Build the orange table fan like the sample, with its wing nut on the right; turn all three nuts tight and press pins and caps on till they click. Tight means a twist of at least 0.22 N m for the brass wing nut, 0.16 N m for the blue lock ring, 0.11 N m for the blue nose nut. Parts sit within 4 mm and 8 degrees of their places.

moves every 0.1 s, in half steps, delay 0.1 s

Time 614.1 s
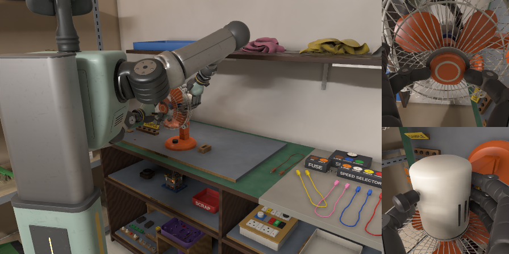C518 R491589617449576540560565453066t500455644i523538646m500538646r477539646e539508514 L467589588557501582500600499041t500533631i523420645m500474630r477421645e357619523

hold
hold
hold
L497500500499502499500
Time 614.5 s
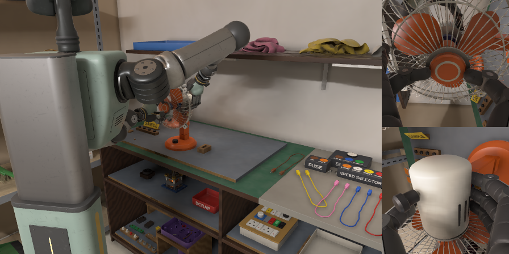C518 R491589617449576540560565453066t500455644i523538646m500538646r477539646e539508514 L468589589557502582500600498041t500533631i523420645m500474630r477422645e359619524

L496500501500502497500
L494500503500504497500
L494500503500506497500
L493500501502506496500
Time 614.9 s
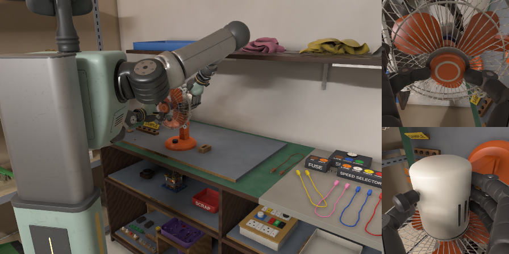C518 R491589617449576540560565453066t500455644i523538646m500538646r477539646e539508514 L467590590559501581501600498041t500533631i523420645m500474630r477422645e356618525

L494498500
hold
L499498501
hold
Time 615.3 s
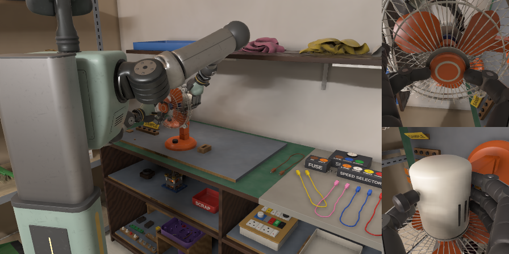C518 R491589617449576540560565453066t500455644i523538646m500538646r477539646e539508514 L467590590560500580503600498041t500533631i523420645m500474630r477422645e354618526

hold
L499498501500502500500
hold
L499498501
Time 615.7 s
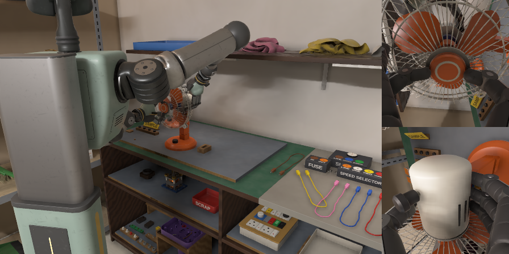C518 R491589617449576540560565453066t500455644i523538646m500538646r477539646e539508514 L467590590561500579502600498041t500533631i523420645m500474630r477422645e353618527

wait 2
L501498501
L503498503
L501500504
R497514497 L501500504
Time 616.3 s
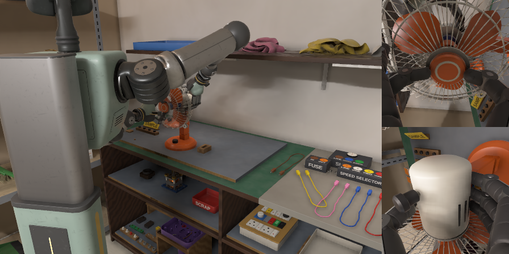C518 R491589617449576540560565453066t500455644i523538646m500538646r477539646e539508514 L467590591561500579502600498041t500533631i523420645m500474630r477422645e354618527

R496514496 L503498506
R493514493 L505498509
R492514491 L505498512
R489514488 L508500515
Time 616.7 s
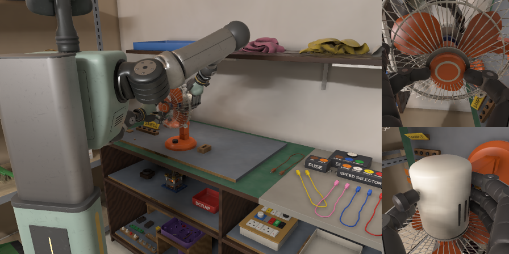C518 R491589617450576540560565453066t500455644i523538646m500539646r477539646e539508514 L468590591561500579503600498042t500533630i523420645m500474629r477422645e354618527

R488514487 L511500517500500500500m500522490
R485514484 L512500519
R484514482 L512500522
R482514481 L513498523
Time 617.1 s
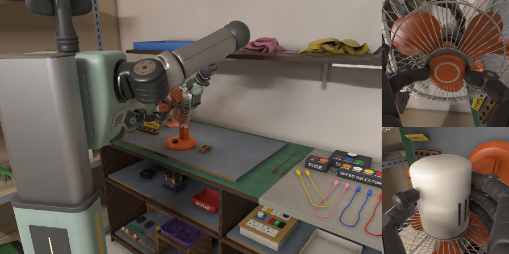C518 R491589617450576541560565453066t500455644i523538646m500539646r477539646e539508514 L468590592561499579503600499042t500533628i523419644m500473629r477420644e354618527

L512498522
R481514479
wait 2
R487514485 L506500513
R491514490 L501500507
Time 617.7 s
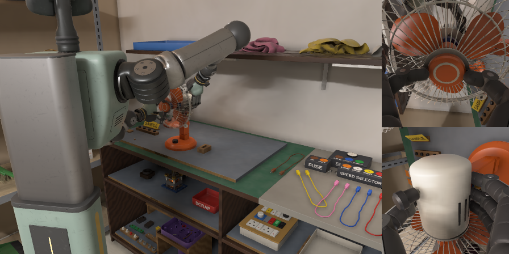C518 R491589617450576542560565453066t500455644i523538646m500539646r477539646e539508513 L469589592561499579503600499043t500532627i523419644m500472628r477420644e355618528

R495512494 L496498501
R499512499 L493498495
L494498497
hold
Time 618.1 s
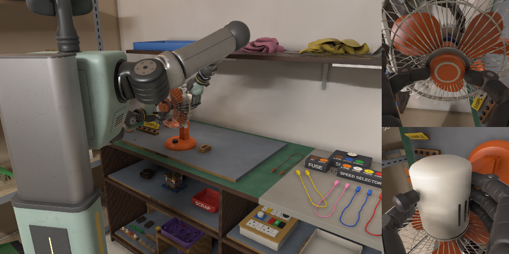C518 R491589617449576540560565453066t500455644i523538646m500539646r477539646e539508514 L468590592561499579503600499042t500533629i523420644m500474630r477421645e354618527

hold
L496498498
L494498497
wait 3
Lt500491497m500512495r500501500
Lt500500499i500500501m500501500r500499500
Lt500501501i500499500m500499500r500499500
L497500497t500501502i500501500r500500501
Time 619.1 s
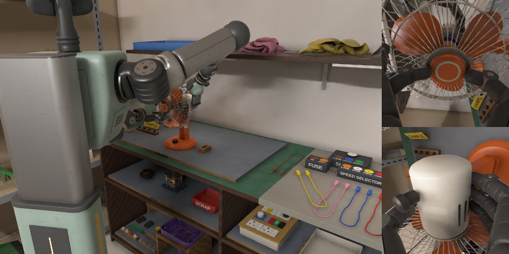C518 R491589617449576540560565453066t500455644i523538646m500539646r477539646e539508514 L468589591561499579503600499042t500534630i523419645m500475631r477421645e354618527

Li500502500m500498500r500501500
Lt500501503i500505501m500498500
Lt500506507i500496497m500494500r500499499
Lt500509510i500485491m500489508r500487493
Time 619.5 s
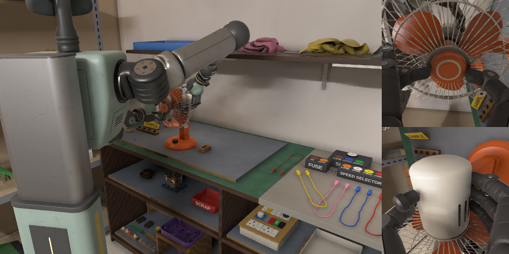C518 R491589617449576540560565453066t500455644i523538646m500539646r477539646e539508514 L467589591561499579503600499045t500535632i523423647m500473631r477422645e354618526

Lt500507508i500480487r500486492
R499512499 Lt500505505i500479485r500483489
Lt500503502i500481486r500488491
Lt500502500r500489492
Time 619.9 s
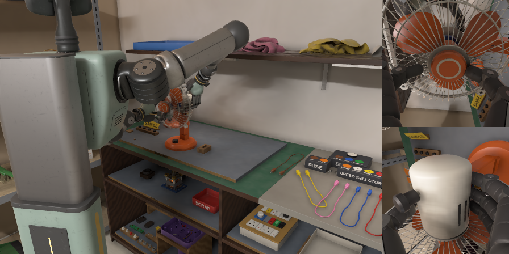C518 R491589617449576540561565453066t500455644i523538646m500539646r477539646e539508514 L467589590561500579502600498057t500537639i523408638m500462638r477407636e353618526

Lt500503499i500491492
Lt500505499i500496496
Lt500506499i500497497r500499499
Lr500499499
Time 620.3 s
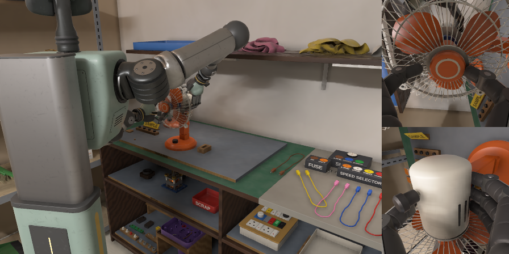C518 R491589617449576540560565453066t500455644i523538646m500539646r477539646e539508514 L467590591561500579502600498056t500536637i523401632m500462638r477398630e354618526

Lt500505501
L500500503
Lt500503502
R499508499
R500502497500500500500 Lt500502502
R500498497m500475495r500475495 Li500496496
Lt500502502
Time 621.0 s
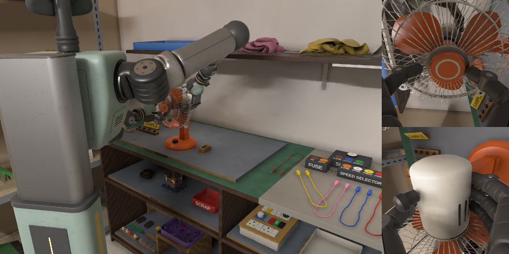C518 R491589617449576540560565453066t500455644i523538646m500539646r477539646e539508514 L467590591561500579502600498057t500537637i523400632m500462638r477397629e354618526

R499498499 Lt500502502
Lt500501502
hold
Rt500525496i500488498m500487498r500487498
Rt500499500i500499500m500499500r500499500
Ri500501500m500501500r500501500 Lt500501501
hold
Rt500501500i500501500m500501500r500501500
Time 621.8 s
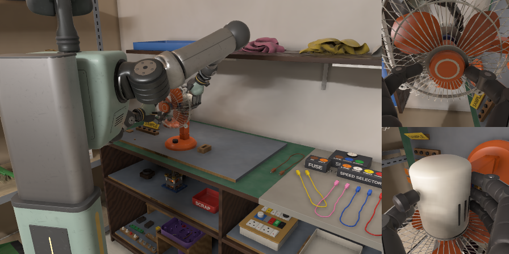C518 R491589617449576540560565453071t500452644i523540646m500541646r477542646e539508514 L467590591561501579502600498056t500536638i523400632m500462638r477397629e353618526

Rt500501500i500501500m500501500r500501500
Rt500496500i500505500m500505500r500505500
Rt500492500i500512500m500511500r500510500 Lt500501501
Rt500488500i500513500m500513500r500512500
Ri500512500m500512500r500511500
Rt500495500m500507500 Lt500501501
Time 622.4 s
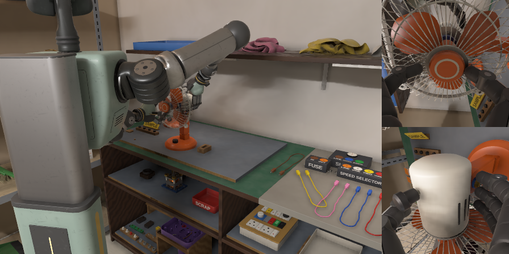C518 R491589617449576540560565453092t500443644i523552646m500553647r477553647e539508514 L467590591561500579502600498056t500536638i523400632m500462638r477397629e353618526

Rt500499500
hold
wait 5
R502494496 L495496494
R506488492 L487498485e487500501
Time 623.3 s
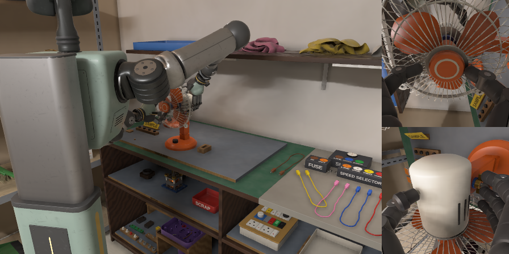C518 R491589617449576540560565453096t500442644i523556646m500556647r477556646e539508514 L467590591561500579502600498056t500536638i523400632m500462638r477397629e353618526

R512476486 L473498470
R516466482 L456498464499500501500t500499498i500497497m500502498
R521460478e512496475 L432504476491496502500t500501497m500505493
R522460477e512496475 L409510499484492506500t500502498m500508492
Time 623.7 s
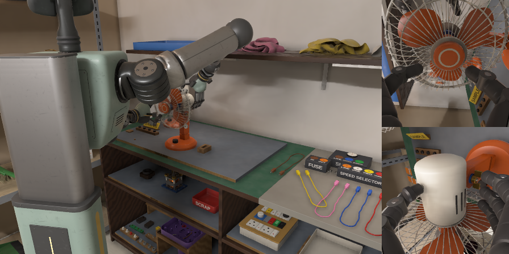C518 R496583614449576540560565453096t500442644i523556646m500556647r477556646e541506509 L458590585560503580501600495054t500536638i523401632m500464636r477397629e346619523

R518468484e508496482 L396514517480490510500t500503499m500510494
R510478491e502494490 L387516525478490512500m500511498
R503488494e499496499 L386518526477488510500t500496498i500497497m500505498r500501501
R500494497e500498500 L386516526477488510500t500499498i500496497m500501500r500500499
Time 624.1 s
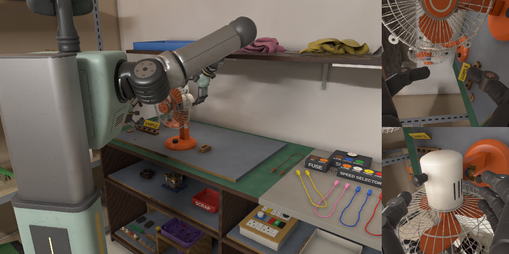C518 R499578611449576540560565453096t500442644i523556646m500556647r477556646e542505505 L435594590554520582494598479045t500538636i523401633m500475631r477397629e329616522

Re500502503 L388516526477488510500t500496494m500502500r500500499
L393516525477488510500t500494494r500499499
L413512520481490509500t500491495m500503500
L433508515487492506500t500490498
